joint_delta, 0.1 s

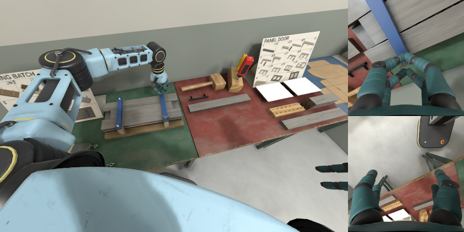R joints 81 121 -61 139 109 -100 -69, 245 -403 291, 0 0 -100, 0 100 0, 112, tips 19 -66 131, 19 66 131, -19 66 131, -19 -66 131. L joints 88 37 -100 74 91 -78 -52, 563 224 119, 0 0 -100, -3 100 0, 0, tips 21 3 129, 19 -6 130, -19 -3 130, -19 6 131. Torso joints 728. Base. Head 16 58. Camera 119 18 613, 51 15 -85, 27 -96 0

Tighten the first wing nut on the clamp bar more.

R500500500501500500500500i500500500r500500500 L501504496508498506240500t498476483i500539468m500536469r500461468 B500500500
